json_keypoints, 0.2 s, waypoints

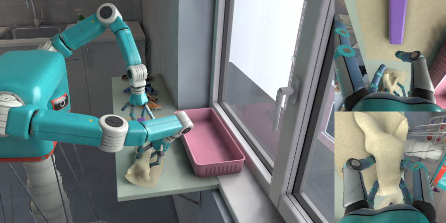R 447 -96 43, -69 8 -72, -42 76 49, 62, tips 0 -45 122, 31 0 124, 0 30 124, -45 0 123. L 431 126 98, -1 0 -100, 64 77 -1, 35, tips 0 24 123, 96 0 109, 0 -24 123, -92 0 112. Base. Camera 465 -1093 768, 7 88 -47, 100 -8 -1
{"right": {"points": [529.5, -106.1, 129.0, 464.2, -127.6, 22.4, 429.4, -65.2, 62.7], "thumb": [0.0, -45.4, 122.3], "index": [30.6, 0.0, 123.6], "middle": [0.0, 30.0, 124.2], "ring": [-45.1, 0.0, 122.5]}, "left": {"points": [432.4, 125.7, 217.6, 448.4, 146.9, 97.4, 413.3, 104.5, 97.8], "thumb": [0.0, 24.2, 123.0], "index": [95.9, 0.0, 108.7], "middle": [0.0, -24.2, 123.2], "ring": [-92.0, 0.0, 112.2]}, "base": [0.0, 0.0, 0.000]}

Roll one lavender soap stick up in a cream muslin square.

{"right": {"points": [522.7, -105.7, 129.6, 454.1, -121.4, 26.8, 425.9, -70.6, 59.6], "thumb": [0.0, -43.9, 122.2], "index": [28.1, 0.0, 123.0], "middle": [0.0, 25.7, 123.4], "ring": [-42.7, 0.0, 122.6]}, "left": {"points": [432.4, 125.4, 217.5, 448.4, 146.7, 97.3, 413.2, 104.1, 97.8], "thumb": [0.0, 24.0, 123.8], "index": [95.5, 0.0, 109.2], "middle": [0.0, -24.7, 123.1], "ring": [-96.0, 0.0, 108.2]}, "base": [-0.1, 0.0, 0.000]}
